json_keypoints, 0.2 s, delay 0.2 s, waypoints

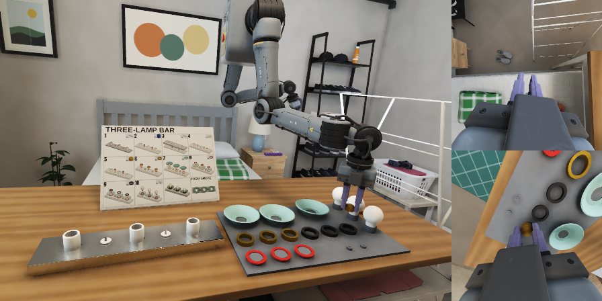R 277 -579 123, 1 0 -100, -81 58 -1, 24. L 437 301 271, 47 13 -87, -4 -98 -17, 14. Base. Camera -189 -1232 446, 12 96 -26, 99 -10 8
{"right": {"points": [275.6, -579.4, 242.6, 294.6, -592.4, 122.8, 258.7, -566.5, 122.4]}, "left": {"points": [380.5, 285.9, 375.3, 436.7, 284.4, 267.9, 438.2, 317.9, 273.6]}, "base": [0.0, 0.0, 0.000]}

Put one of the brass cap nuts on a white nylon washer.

{"right": {"points": [162.7, -608.7, 232.6, 182.7, -612.1, 112.7, 143.8, -604.7, 112.5]}, "left": {"points": [379.7, 286.1, 374.2, 437.3, 284.4, 267.5, 438.7, 317.9, 273.2]}, "base": [-0.2, 0.0, 0.000]}
